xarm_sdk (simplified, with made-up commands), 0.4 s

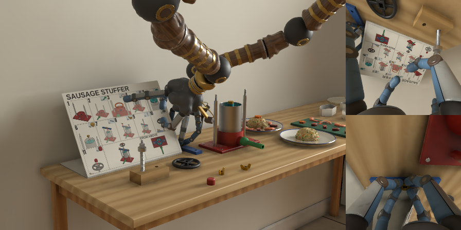R 753 -47 32, 5 28 -96, -61 77 19, 22, tips 0 -14 177, 19 -2 176, -1 28 179, -20 -1 177. L 621 225 207, 79 -2 -61, -52 51 -69, 32, tips 0 26 163, 146 0 157, 0 -25 162, -146 0 157. Base. Camera -420 1428 591, 62 -75 -24, -77 -64 0
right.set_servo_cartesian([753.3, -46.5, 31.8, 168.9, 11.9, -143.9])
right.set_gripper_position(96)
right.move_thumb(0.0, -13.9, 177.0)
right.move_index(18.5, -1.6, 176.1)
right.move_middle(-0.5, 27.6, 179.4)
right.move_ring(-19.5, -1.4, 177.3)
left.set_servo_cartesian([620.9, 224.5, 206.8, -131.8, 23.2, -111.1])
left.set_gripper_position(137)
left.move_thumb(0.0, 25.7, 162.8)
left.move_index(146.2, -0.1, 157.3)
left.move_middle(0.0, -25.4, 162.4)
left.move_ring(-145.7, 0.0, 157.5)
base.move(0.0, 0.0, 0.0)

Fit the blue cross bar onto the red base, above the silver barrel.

right.set_servo_cartesian([751.5, -46.1, 27.2, 168.7, 11.7, -143.9])
right.set_gripper_position(8)
right.move_thumb(0.0, 10.6, 159.6)
right.move_index(-15.2, 0.6, 151.7)
right.move_middle(-0.4, -15.9, 151.1)
right.move_ring(17.9, 0.2, 150.9)
left.set_servo_cartesian([621.1, 224.2, 206.7, -131.9, 23.3, -111.1])
left.move_thumb(0.0, 25.7, 162.0)
left.move_middle(0.0, -25.4, 162.1)
